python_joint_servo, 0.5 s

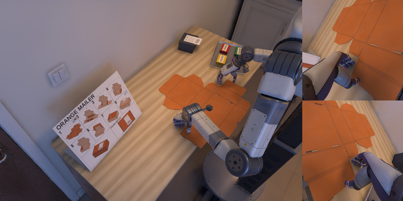R joints -18 21 -17 110 19 -63 -14, 322 -181 30, -20 -13 -97, 80 55 -24, 63, tips 15 8 124, 21 88 125, 4 86 125, -12 86 122, -28 87 109. L joints -15 38 -20 106 31 -57 -5, 334 269 27, -24 14 -96, -83 48 28, 47, tips 15 -16 124, 21 -78 126, 4 -78 125, -12 -78 122, -27 -80 109. Torso joints 936. Base. Camera 54 896 1103, 40 -48 -78, -77 -64 0
right.servo_j([-0.316, 0.360, -0.292, 1.916, 0.330, -1.106, -0.237])
right.gripper.move(0.063)
right.move_thumb(0.015, 0.008, 0.124)
right.move_index(0.021, 0.088, 0.125)
right.move_middle(0.004, 0.086, 0.125)
right.move_ring(-0.012, 0.086, 0.122)
right.move_little(-0.028, 0.087, 0.109)
left.servo_j([-0.261, 0.669, -0.341, 1.853, 0.542, -0.989, -0.083])
left.gripper.move(0.047)
left.move_thumb(0.015, -0.016, 0.124)
left.move_index(0.021, -0.078, 0.126)
left.move_middle(0.004, -0.078, 0.125)
left.move_ring(-0.012, -0.078, 0.122)
left.move_little(-0.027, -0.080, 0.109)
torso.move(0.936)
base.move(0.000, 0.000, 0.000)

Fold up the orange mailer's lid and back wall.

right.servo_j([-0.374, 0.447, -0.428, 1.990, 0.457, -1.014, -0.457])
right.gripper.move(0.068)
right.move_thumb(0.015, 0.006, 0.124)
right.move_middle(0.004, 0.088, 0.125)
right.move_ring(-0.012, 0.088, 0.122)
right.move_little(-0.027, 0.088, 0.109)
left.servo_j([-0.021, 0.559, -0.396, 1.761, 0.515, -1.225, -0.010])
left.move_thumb(0.015, -0.015, 0.124)
torso.move(0.937)
